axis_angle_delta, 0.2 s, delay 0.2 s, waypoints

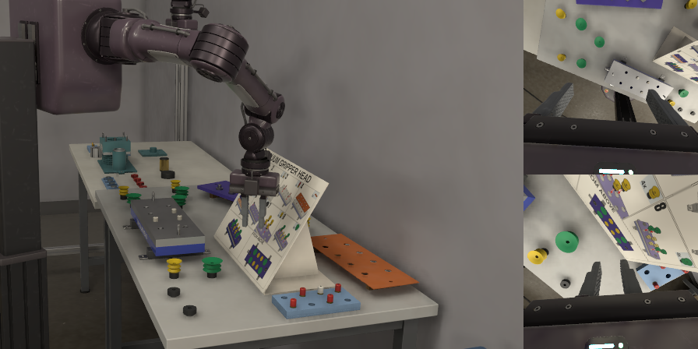R 327 -385 158, 0 0 -100, 63 -78 0, 28. L 487 181 494, 0 0 -100, 0 -100 0, 110. Base. Camera -649 -1555 640, 63 74 -23, 77 -64 4

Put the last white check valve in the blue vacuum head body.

right position: -0.1 -10.0 0.0; rotation: -0.25 0.09 0.96 1.9
left position: 0.0 0.0 0.0
base: 0.1 0.0 0.0
